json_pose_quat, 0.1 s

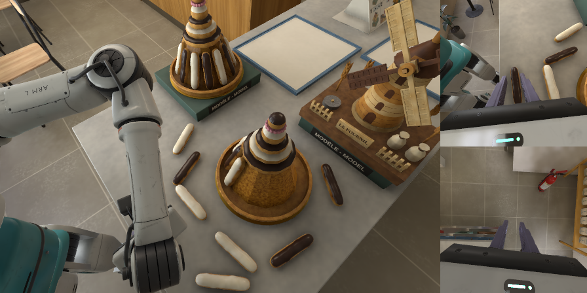R 503 -364 314, 13 -22 -97, -87 -50 0, 32. L 319 142 56, -36 44 -82, 77 64 0, 37. Base. Camera 514 -5 608, -1 54 -84, 100 -5 -5
{"right": {"position": [0.503, -0.364, 0.314], "rotation": [0.065, 0.858, -0.496, 0.112], "gripper": 0.032}, "left": {"position": [0.319, 0.142, 0.056], "rotation": [0.271, -0.405, -0.863, -0.129], "gripper": 0.037}, "base": [0.000, 0.000, 0.000]}

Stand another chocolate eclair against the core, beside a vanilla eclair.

{"left": {"position": [0.318, 0.146, 0.047], "rotation": [0.271, -0.405, -0.864, -0.128]}}
